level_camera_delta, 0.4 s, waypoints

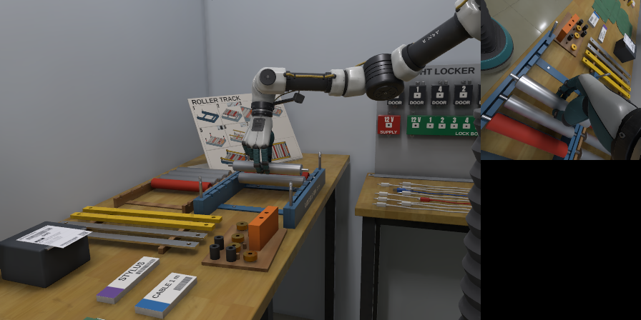R 63 282 1142, 10 96 27, -35 29 -89, 25, tips 15 28 124, 24 68 125, 6 68 125, -11 43 56, -22 42 51. Base. Camera 380, -1 22 97, 100 4 0

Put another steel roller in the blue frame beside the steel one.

R497526498500499498485t504534485i498481494m499482492r500500500l500500500 B500500500
